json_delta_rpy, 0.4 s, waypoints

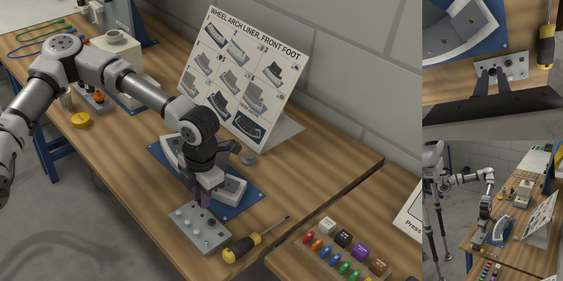R 563 -275 67, 1 0 -100, -40 -92 0, 19. Base. Camera 1 -598 814, 67 35 -66, 46 -89 0

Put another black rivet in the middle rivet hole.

{"arm": {"position": {"x": 116.4, "y": 99.6, "z": 26.2}, "rotation": {"roll": 0.3, "pitch": -0.1, "yaw": -1.1}, "grip": 0.00}, "base": {"forward": 0.1, "left": 0.0, "turn_left": 0.0}}
